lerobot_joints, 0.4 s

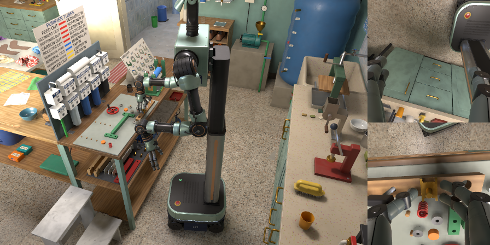R joints 1 -4 88 -4 -90 -75, 424 -215 49, 0 0 -100, 26 96 0, 34, tips 0 -26 145, 12 25 147, -12 25 147. L joints -20 9 109 -1 -111 90, 223 314 77, -36 17 -92, -5 -99 -16, 126, tips 0 75 145, 12 -74 147, -12 -74 147. Torso joints 934. Base. Camera -32 1479 1293, 7 -78 -62, -100 -8 -1
{"right_j1.pos": 1.3, "right_j2.pos": -3.6, "right_j3.pos": 88.5, "right_j4.pos": -3.7, "right_j5.pos": -89.8, "right_j6.pos": -74.6, "right_grip.pos": 27, "right_thumb_x.pos": 0.0, "right_thumb_y.pos": -26.3, "right_thumb_z.pos": 145.2, "right_index_x.pos": 11.5, "right_index_y.pos": 25.5, "right_index_z.pos": 146.9, "right_middle_x.pos": -11.5, "right_middle_y.pos": 24.9, "right_middle_z.pos": 146.8, "left_j1.pos": -19.6, "left_j2.pos": 8.7, "left_j3.pos": 109.2, "left_j4.pos": -1.0, "left_j5.pos": -111.1, "left_j6.pos": 89.9, "left_grip.pos": 100, "left_thumb_x.pos": 0.0, "left_thumb_y.pos": 75.1, "left_thumb_z.pos": 145.5, "left_index_x.pos": 11.5, "left_index_y.pos": -74.1, "left_index_z.pos": 146.5, "left_middle_x.pos": -11.5, "left_middle_y.pos": -74.1, "left_middle_z.pos": 146.5, "t1.pos": 934.1, "forward.pos": 0.0, "left.pos": 0.0, "turn_left.pos": 0.0}

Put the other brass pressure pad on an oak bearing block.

{"right_j1.pos": 1.2, "right_j2.pos": -3.5, "right_j3.pos": 87.9, "right_j4.pos": -3.6, "right_j5.pos": -89.1, "right_j6.pos": -74.6, "right_grip.pos": 23, "right_thumb_x.pos": 0.0, "right_thumb_y.pos": -22.7, "right_thumb_z.pos": 146.1, "right_index_x.pos": 11.5, "right_index_y.pos": 20.4, "right_index_z.pos": 146.9, "right_middle_x.pos": -11.5, "right_middle_y.pos": 19.9, "right_middle_z.pos": 146.8, "left_j1.pos": -19.6, "left_j2.pos": 8.6, "left_j3.pos": 109.2, "left_j4.pos": -1.1, "left_j5.pos": -111.1, "left_j6.pos": 89.9, "left_grip.pos": 100, "left_thumb_x.pos": 0.0, "left_thumb_y.pos": 75.2, "left_thumb_z.pos": 145.4, "left_index_x.pos": 11.5, "left_index_y.pos": -74.1, "left_index_z.pos": 146.5, "left_middle_x.pos": -11.5, "left_middle_y.pos": -74.1, "left_middle_z.pos": 146.5, "t1.pos": 934.1, "forward.pos": 0.0, "left.pos": 0.1, "turn_left.pos": 0.0}
